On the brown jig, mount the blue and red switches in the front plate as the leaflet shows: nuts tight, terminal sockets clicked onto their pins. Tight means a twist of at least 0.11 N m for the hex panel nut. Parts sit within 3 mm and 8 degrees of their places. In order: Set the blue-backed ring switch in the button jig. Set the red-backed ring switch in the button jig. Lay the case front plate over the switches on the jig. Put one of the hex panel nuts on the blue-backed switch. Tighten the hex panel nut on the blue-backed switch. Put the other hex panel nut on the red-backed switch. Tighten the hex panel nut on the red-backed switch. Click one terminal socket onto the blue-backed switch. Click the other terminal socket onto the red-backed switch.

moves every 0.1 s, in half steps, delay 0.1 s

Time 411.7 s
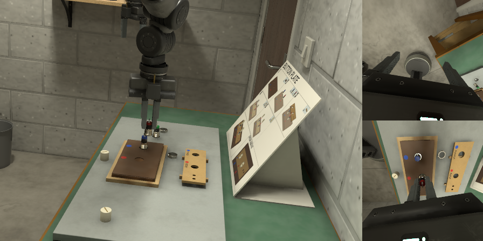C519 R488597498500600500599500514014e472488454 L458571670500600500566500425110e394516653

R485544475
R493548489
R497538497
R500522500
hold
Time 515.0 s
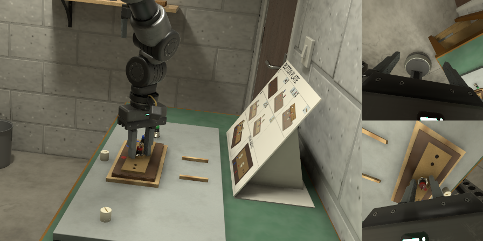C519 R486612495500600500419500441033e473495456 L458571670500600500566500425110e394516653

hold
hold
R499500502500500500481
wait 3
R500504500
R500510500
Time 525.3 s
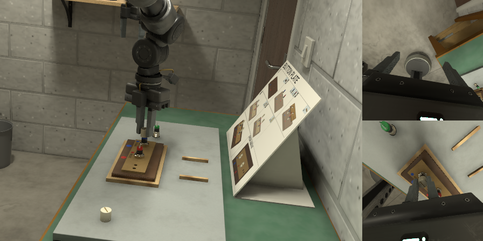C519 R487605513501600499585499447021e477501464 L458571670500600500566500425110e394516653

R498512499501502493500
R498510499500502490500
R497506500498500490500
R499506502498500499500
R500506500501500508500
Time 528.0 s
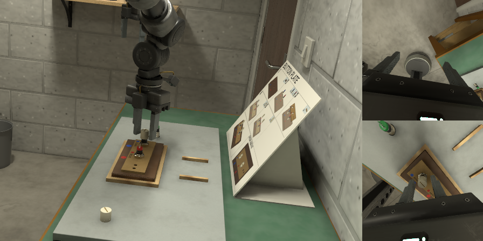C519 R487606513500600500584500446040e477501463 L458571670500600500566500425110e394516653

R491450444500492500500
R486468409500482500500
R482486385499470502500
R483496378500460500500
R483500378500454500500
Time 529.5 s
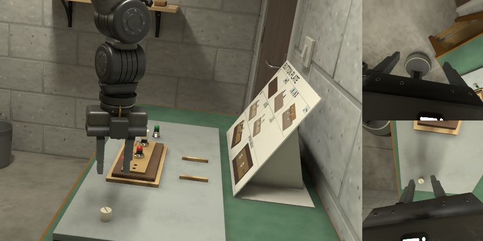C519 R477599437499600500595501531040e454471438 L458571670500600500566500425110e394516653

R496546476
R500532497
hold
hold
hold
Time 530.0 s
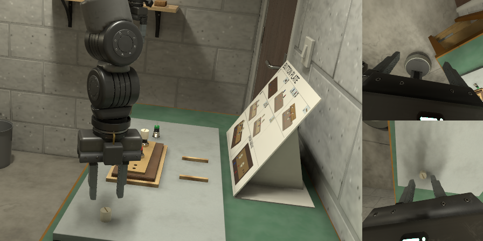C519 R477606432499600500594501533040e457477440 L458572670500600500566500425110e394516653

R500500500
R501510498
R501526498501500498500
R500538500
R500542500
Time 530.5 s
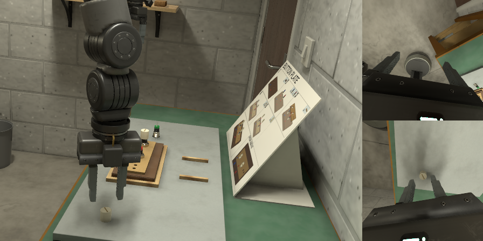C519 R477609432500600500594500533040e459480441 L458572670500600500566500425110e394516653

R502540501
R500536500
R500526500
R498514499
hold
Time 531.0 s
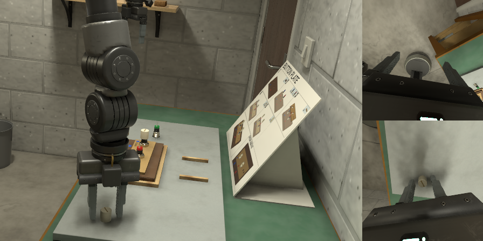C519 R477618432500600501594500533040e462488444 L458572670500600500566500425110e394516653

hold
R500498500498500499460
hold
hold
hold
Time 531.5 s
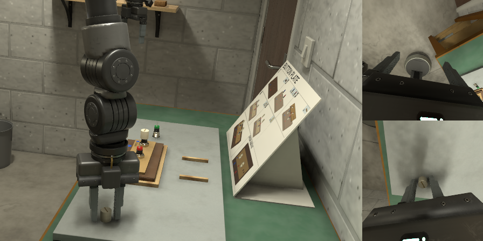C519 R477618432501600500594500533021e462488444 L458571670500600500566500425110e394516653

hold
hold
R500484500
R500456500
R500428503
R498412509
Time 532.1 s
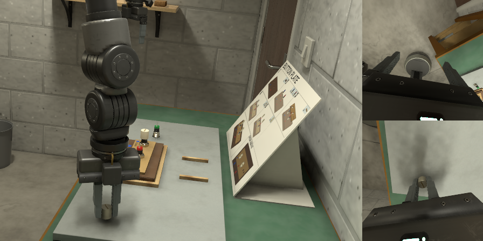C519 R477613432501600500594499533021e459481441 L458572670500600500566500425110e394516653

R500418531502504501500
R508440566502510501500e470456483
R516468598502518501500
R519486613500526500500
R519492616499532502500
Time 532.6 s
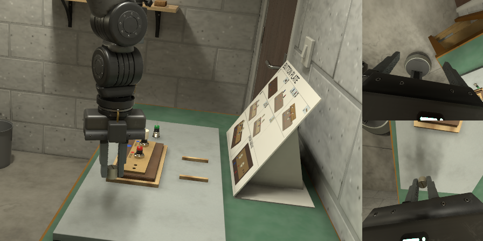C519 R479598446501600500597499525021e454472438 L458571670500600500566500425110e394516653

R519496619500536500500
R517494619502536501500
R515494618502536501500
R518494618500534500500
R518494618500532500500
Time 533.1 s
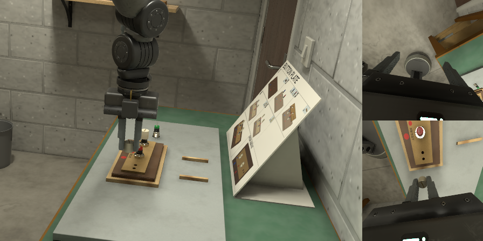C519 R483596474500600500600500495021e461480443 L458571670500600500566500425110e394516653

R516496604500524500500
R513496583500514500500
R508498550500506500500
R502498523
hold
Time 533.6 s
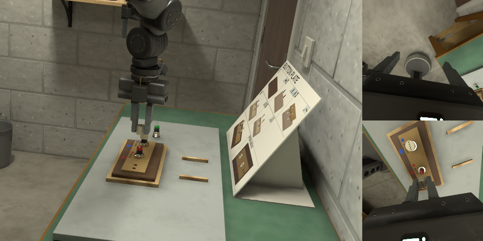C519 R486596494500600500598500480021e468488450 L458572670500600500566500425110e394516653

hold
hold
R499516502
R499532502500502500500
R497538500
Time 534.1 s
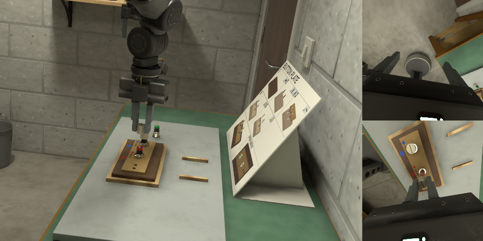C519 R486597495500600500598500480021e469490451 L458571670500600500566500425110e394516653

R500528497500502500500
R500520500
R500516500
R497514500
R498512499
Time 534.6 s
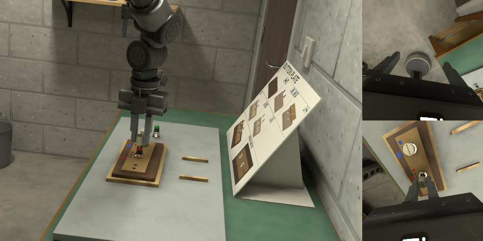C519 R486604495500600500598500479021e470492452 L458571670500600500566500425110e394516653

R500512500
R500514500
R500516500
R500516500
R500516500
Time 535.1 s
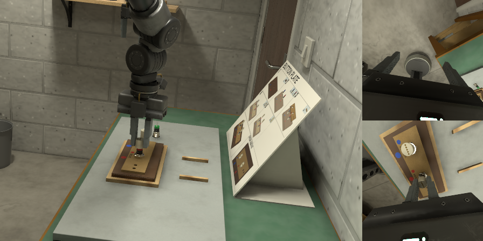C519 R486605495501600500598499479021e470493453 L458571670500600500566500425110e394516653

hold
hold
R500514500501500506500
R500512500500500510500
R500512500500500513500
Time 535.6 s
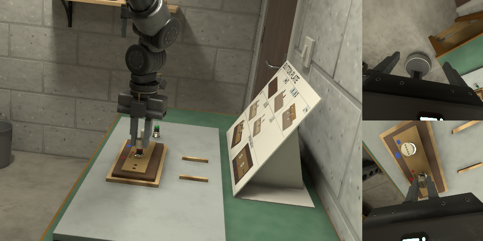C519 R486605495499600500598501479021e471494453 L458571670500600500566500425110e394516653

R500510500501500511500
R500510500502500504500
R498510499499500494500
R498510499500500487500
R498510499500500484500
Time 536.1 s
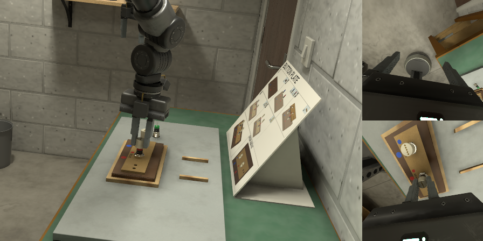C519 R486605495497600500598503479021e471493453 L458571670500600500566500425110e394516653

R498510499500500484500
R497508500500500487500
R499508502500500497500
R500508500501500506500
R500508500501500511500
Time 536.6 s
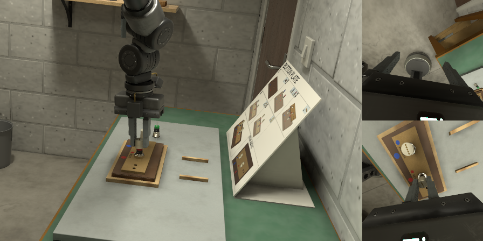C519 R486605495507600500598494479021e470493452 L458571670500600500566500425110e394516653

R499508502500500513500
R500512500
R500516500
hold
hold
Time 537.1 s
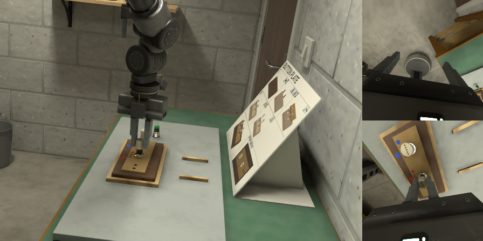C519 R486606495500600500598500479021e471494453 L458571670500600500566500425110e394516653

hold
R498504499
R498502499500500500515
R500500500
hold
R499500502
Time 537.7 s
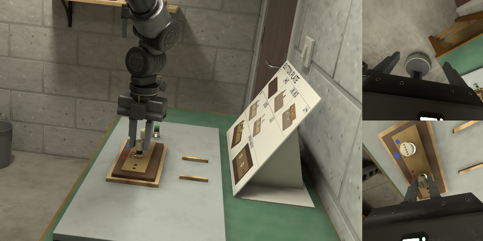C519 R486607494500600500598500479036e471494453 L458572670500600500566500425110e394516653

R497496500
R497474500
R500446500
R496424502
R492412501
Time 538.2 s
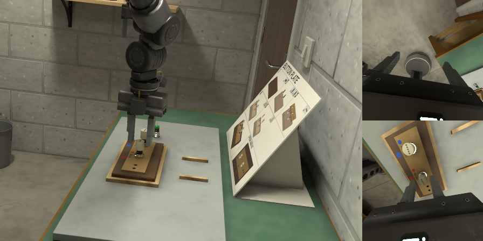C519 R486600495500600500598499479036e469489450 L458572670500600500566500425110e394516653

R486406504
R483404505
R483420505
R489444501
R494470501
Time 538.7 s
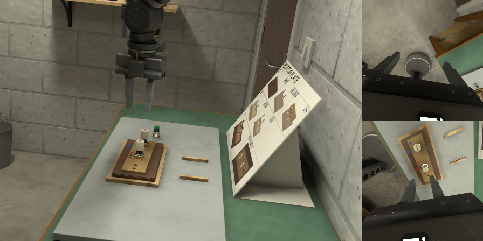C519 R483579495501600500598499479036e464481445 L458571670500600500566500425110e394516653

hold
hold
hold
R499500502
hold
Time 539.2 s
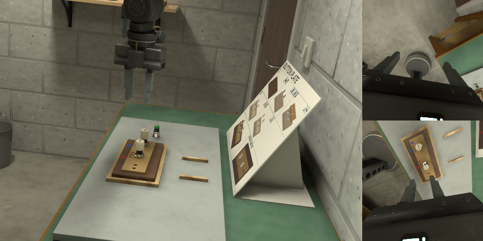C519 R483576495500600500598500479036e464480445 L458572670500600500566500425110e394516653

hold
hold
hold
hold
hold
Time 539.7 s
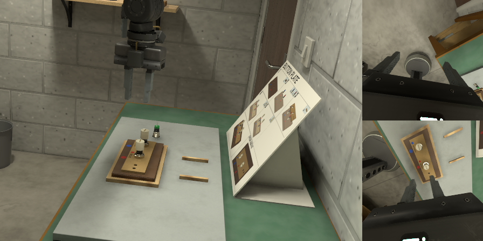C519 R482576495500600500598500479036e464480445 L458572670500600500566500425110e394516653

hold
hold
hold
hold
hold
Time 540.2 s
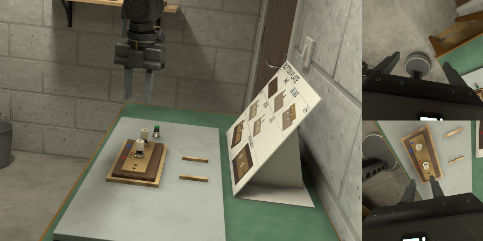C519 R482576495500600500598500479036e464480445 L458572670500600500566500425110e394516653

done
